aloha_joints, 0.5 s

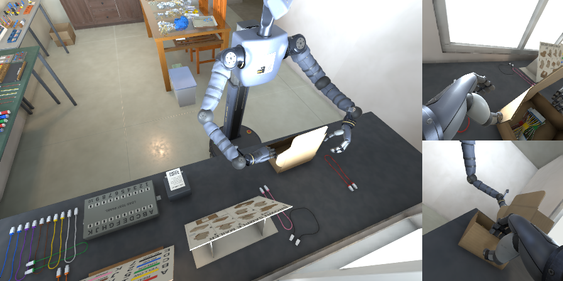R joints 35 38 -50 66 138 -70 -104, 506 -134 70, 2 68 -73, -1 73 68, 39, tips 16 20 124, 21 73 125, 4 75 126, -13 75 122, -28 76 109. L joints 36 38 -30 78 90 -54 11, 615 177 157, -13 -75 -64, -98 18 -1, 57, tips 13 -12 124, 21 -84 126, 4 -84 125, -12 -85 122, -27 -86 109. Torso joints 729. Base. Camera 928 -693 1012, -55 25 -80, 39 92 2
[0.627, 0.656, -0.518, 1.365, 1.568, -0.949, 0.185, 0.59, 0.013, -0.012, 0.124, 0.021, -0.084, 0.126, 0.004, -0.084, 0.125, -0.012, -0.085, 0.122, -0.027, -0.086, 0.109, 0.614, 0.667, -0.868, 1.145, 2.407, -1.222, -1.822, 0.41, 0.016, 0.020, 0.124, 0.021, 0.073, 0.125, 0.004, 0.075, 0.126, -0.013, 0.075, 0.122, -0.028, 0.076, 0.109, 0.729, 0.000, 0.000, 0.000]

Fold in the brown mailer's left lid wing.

[0.605, 0.659, -0.581, 1.489, 1.490, -0.881, 0.328, 0.52, 0.016, -0.017, 0.124, 0.021, -0.077, 0.126, 0.004, -0.077, 0.125, -0.012, -0.078, 0.122, -0.027, -0.078, 0.109, 0.621, 0.654, -0.895, 1.118, 2.369, -1.207, -1.812, 0.25, 0.015, 0.020, 0.124, 0.021, 0.064, 0.124, 0.005, 0.056, 0.122, -0.013, 0.075, 0.122, -0.027, 0.076, 0.109, 0.728, 0.000, 0.000, 0.000]
